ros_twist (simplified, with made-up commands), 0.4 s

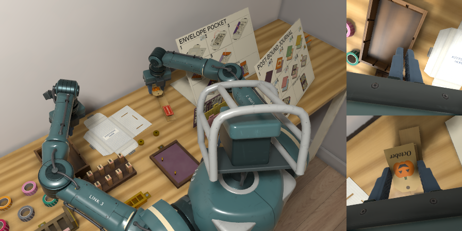R 670 -199 52, 21 -6 -98, -30 -96 -1, 46. L 602 237 129, 11 19 -98, 15 -97 -17, 6. Base. Camera -224 403 1010, 54 -42 -72, -62 -79 0

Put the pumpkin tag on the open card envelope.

right_twist: {linear: {x: -0.050, y: 0.203, z: 0.030}, angular: {x: 0.00, y: 0.00, z: 0.31}}
right_gripper: {position: 0.045}
left_twist: {linear: {x: 0.000, y: 0.000, z: 0.000}, angular: {x: 0.00, y: 0.00, z: 0.00}}
left_gripper: {position: 0.008}
cmd_vel: {linear: {x: 0.000, y: 0.000}, angular: {z: 0.000}}
